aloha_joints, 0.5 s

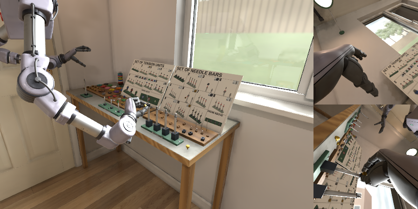R joints -19 34 64 -24 78 -31, 377 -399 125, 98 20 -1, -19 94 27, 7, tips 15 36 123, 22 59 125, 5 57 125, -12 43 56, -28 39 51. L joints -58 15 135 1 28 -1, 289 257 288, 92 -14 -37, -34 20 -92, 96, tips 15 12 123, 26 -105 124, 5 -106 125, -16 -106 122, -40 -102 103. Torso joints 610. Base. Camera -10 -1086 434, 52 78 -35, 84 -55 1
[-1.006, 0.255, 2.359, 0.012, 0.494, -0.014, 1.00, 0.015, 0.012, 0.123, 0.026, -0.105, 0.124, 0.005, -0.106, 0.125, -0.016, -0.106, 0.122, -0.040, -0.102, 0.103, -0.336, 0.591, 1.117, -0.418, 1.361, -0.544, 0.08, 0.015, 0.036, 0.123, 0.022, 0.059, 0.125, 0.005, 0.057, 0.125, -0.012, 0.043, 0.056, -0.028, 0.039, 0.051, 0.610, 0.000, 0.000, 0.000]

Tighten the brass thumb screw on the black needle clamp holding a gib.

[-1.005, 0.255, 2.357, 0.009, 0.496, -0.010, 1.00, 0.015, 0.012, 0.123, 0.026, -0.105, 0.124, 0.005, -0.106, 0.125, -0.016, -0.106, 0.122, -0.040, -0.102, 0.103, -0.230, 0.361, 0.981, -0.008, 1.506, 0.183, 0.00, 0.016, 0.044, 0.121, 0.022, 0.055, 0.124, 0.005, 0.054, 0.123, -0.012, 0.042, 0.056, -0.027, 0.040, 0.051, 0.610, 0.000, 0.000, 0.000]
